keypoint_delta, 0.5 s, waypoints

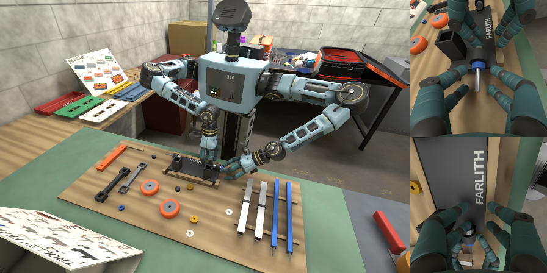R 33 595 644, 2 99 -14, 32 13 94, 26, tips 19 -21 131, 19 21 132, -19 21 131, -19 -21 131. L 106 611 597, -80 60 9, 29 26 92, 34, tips 18 26 131, 19 -25 131, -19 -25 131, -19 23 130. Base. Camera 652, 1 58 81, 100 -3 0

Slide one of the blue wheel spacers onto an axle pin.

R478435497476495482526501494t500491500i500509500m500509500r500490501 L525462476560539569465476498t500530500i500468500m500469500r500539499 B500500500
